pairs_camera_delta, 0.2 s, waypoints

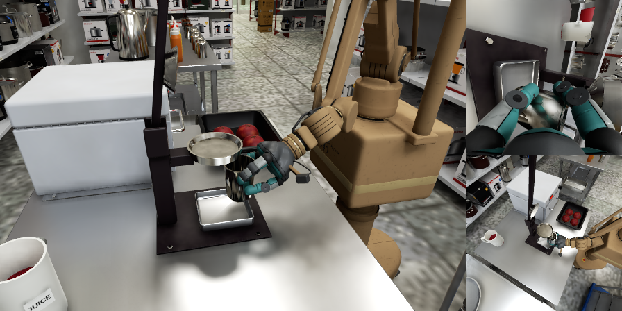R 33 58 759, -81 58 -9, -57 -81 -14, 60, tips 0 -21 124, 23 13 123, -64 37 120. Camera 539, 0 -86 -50

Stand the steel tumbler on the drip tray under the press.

position x=-28 y=+12 z=-4 rotation rx=+0.0 ry=+0.2 rz=-0.5 grip=-15 thumb thumb_x=+0 thumb_y=+2 thumb_z=-1 index index_x=-2 index_y=-1 index_z=-1 middle middle_x=+5 middle_y=-3 middle_z=+2
